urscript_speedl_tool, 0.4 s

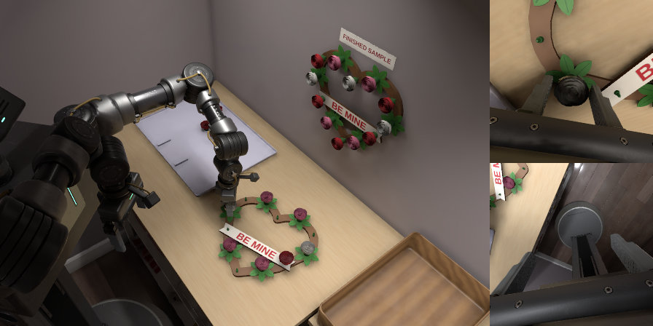R -271 772 548, 0 100 0, -22 0 -98, 110. L -71 1143 884, 0 100 0, -5 0 -100, 54. Base. Camera 1190, -1 72 69, 100 2 0

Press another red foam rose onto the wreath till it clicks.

speedl(in_tool([0.000, 0.000, 0.000, 0.00, 0.00, 0.00]), a=5) # right
rq_move(0) # right
speedl(in_tool([0.022, -0.084, -0.094, 0.00, 0.04, 0.01]), a=5) # left
rq_move(130) # left
set_base([0.000, 0.000, 0.000])
